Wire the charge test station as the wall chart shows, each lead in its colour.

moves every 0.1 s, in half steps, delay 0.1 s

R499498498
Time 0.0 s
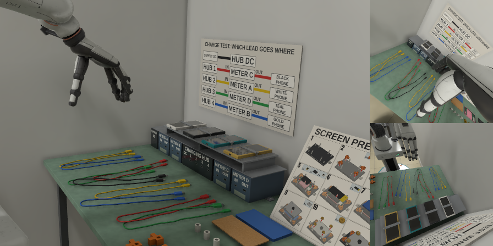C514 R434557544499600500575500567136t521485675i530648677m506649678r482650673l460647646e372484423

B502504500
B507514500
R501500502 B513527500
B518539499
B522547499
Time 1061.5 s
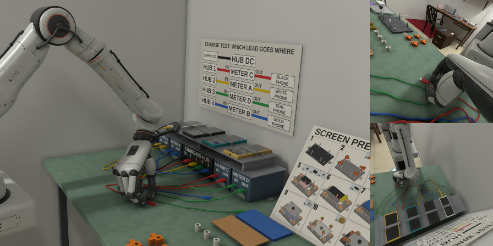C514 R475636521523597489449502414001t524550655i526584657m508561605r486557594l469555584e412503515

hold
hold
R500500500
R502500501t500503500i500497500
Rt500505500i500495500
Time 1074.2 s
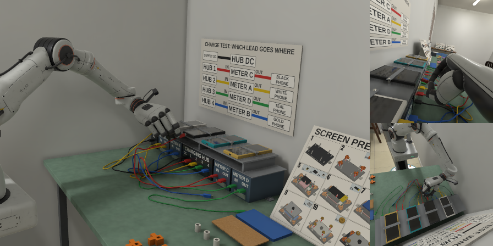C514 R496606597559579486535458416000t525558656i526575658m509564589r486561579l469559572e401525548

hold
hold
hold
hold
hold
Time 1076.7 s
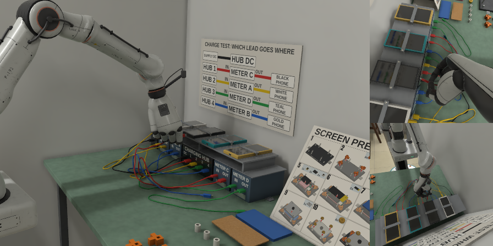C514 R495605599510574566529561426000t525558656i527574657m509564589r486561579l469559572e403499515

hold
Rt502518490i503483489
R498498499t501514492i502487492m500500499
Rt501510494i502490494
Ri501490494
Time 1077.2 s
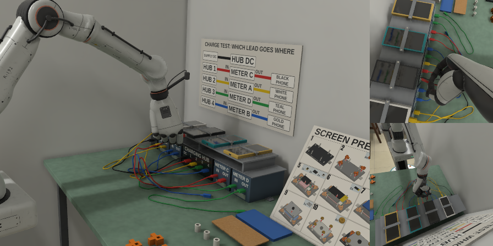C514 R495605599508572568528564429000t525558656i528574658m509564589r486561579l469559572e404498514

hold
hold
Rm500500501
R501498498497496497500
R503498495491488490500
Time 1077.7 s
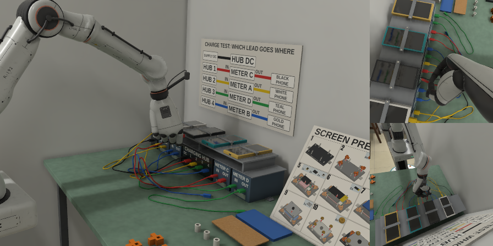C514 R495605599508573568528564428000t525557656i526574658m509564588r486561579l469559572e404498514

R505498495486482485500t501511494i502489494
R505498495486482485500t502513493i503488493
R507498494487482485500t502515492i503486491
R507498494487480483500t502516491i503484490
R503498495488484487500t501518489i501483488
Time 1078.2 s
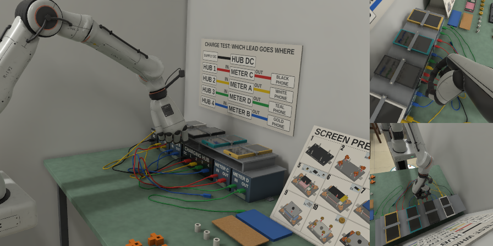C514 R497605597507580560548550428000t526558656i528574658m509564589r486561579l469559572e402498515

Rt502520488i503481487
Rt503518490i504483489
Rt502516491i503484490
Rt501512493i502488493m500500499
Rt501510494i502490494
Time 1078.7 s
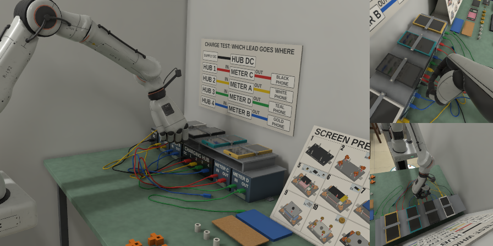C514 R497605597507582557554545429000t525558656i527574658m509564589r486561579l469559572e402498515

hold
hold
R502498499m500500501
hold
R502498499
R502496499
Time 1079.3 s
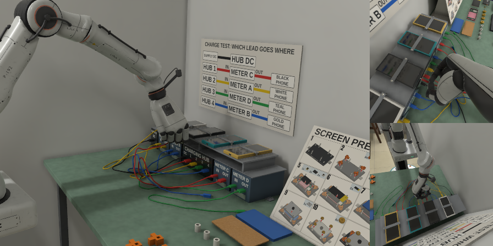C514 R497605597508582557554545429000t525557656i526574658m509564589r486561579l469559572e402498516

R502496499
R502498499
R502500499
R502498501
Rt501511494
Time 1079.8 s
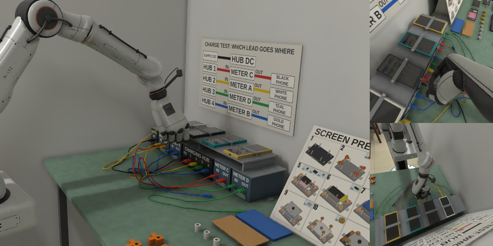C514 R498605597507582557554545429000t525557656i526574658m509564589r486561579l469559572e402499516

Rt502513493i503488492
R502496499t502515492i503486491
Rt501517491i502484490
Rt500514492i500487492m500500501r500500501l501500501
Rm500499502r500499502l501499502
